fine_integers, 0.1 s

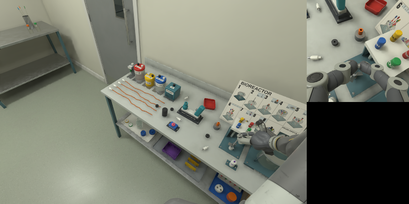R 578 -161 164, 57 38 -73, 60 -80 5, 0, tips 0 -12 174, 30 115 165, 0 12 177, -30 115 165. Base. Camera 18 179 878, 67 20 -72, 28 -96 0
57841,-16058,16359,-26062,-8984,-10583,21,0,-1200,17445,3034,11455,16483,0,1151,17710,-3035,11455,16483,0,0,0

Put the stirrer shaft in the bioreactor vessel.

57852,-16067,18740,-26092,-8934,-10595,0,0,2078,15432,3034,10652,16986,0,-3782,14054,-3034,10652,16985,0,0,3
